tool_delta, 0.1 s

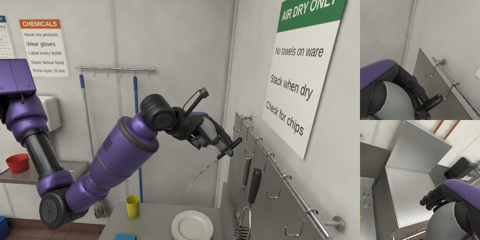R -548 29 220, 0 100 0, 66 0 -75, 168, tips 26 -19 216, 37 182 218, 7 183 219, -22 184 213, -49 181 180. L 189 352 681, 75 67 -5, -6 0 -100, 17, tips 26 -60 217, 41 -103 219, 11 -103 219, -18 -75 98, -39 -73 89. Camera 1825, 1 34 94, 100 -2 0

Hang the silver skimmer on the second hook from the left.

R500500500500500500500t500500500 L499500511500517500485t505468489i498517494m499514493r499499500l501501500
